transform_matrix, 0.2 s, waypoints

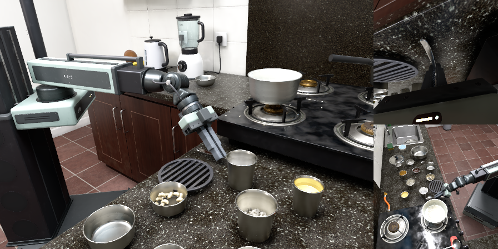R 660 -472 27, 42 -56 -71, 80 60 0, 6. Camera 527 -1128 429, 6 91 -41, 100 -9 -5
matrix: -0.423 0.801 0.424 0.660 0.571 0.599 -0.561 -0.472 -0.703 0.005 -0.711 0.027; gripper: 0.006

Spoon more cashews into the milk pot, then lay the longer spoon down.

matrix: -0.423 0.801 0.425 0.660 0.570 0.599 -0.562 -0.472 -0.704 0.005 -0.710 0.025; gripper: 0.000
